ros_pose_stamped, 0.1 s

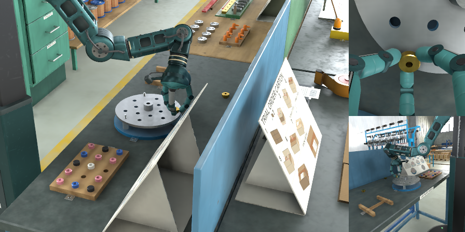R 339 -322 71, 0 0 -100, 91 42 0, 22, tips 0 -17 152, 19 11 152, -17 10 152. Base. Camera -846 -1303 940, 66 55 -50, 65 -76 1
pose: {position: {x: 0.3386, y: -0.3221, z: 0.0709}, orientation: {x: -0.537, y: -0.844, z: 0.000, w: 0.002}}
gripper: {position: 0.0220}
thumb: {thumb_x: 0.0000, thumb_y: -0.0173, thumb_z: 0.1518}
index: {index_x: 0.0185, index_y: 0.0107, index_z: 0.1524}
middle: {middle_x: -0.0166, middle_y: 0.0096, middle_z: 0.1517}
base: {forward: 0.0000, left: 0.0000, turn_left: 0.000}

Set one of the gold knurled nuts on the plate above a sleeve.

pose: {position: {x: 0.3384, y: -0.3231, z: 0.0698}, orientation: {x: -0.526, y: -0.851, z: 0.000, w: 0.002}}
gripper: {position: 0.0236}
thumb: {thumb_x: 0.0000, thumb_y: -0.0193, thumb_z: 0.1518}
index: {index_x: 0.0187, index_y: 0.0102, index_z: 0.1519}
middle: {middle_x: -0.0176, middle_y: 0.0106, middle_z: 0.1517}
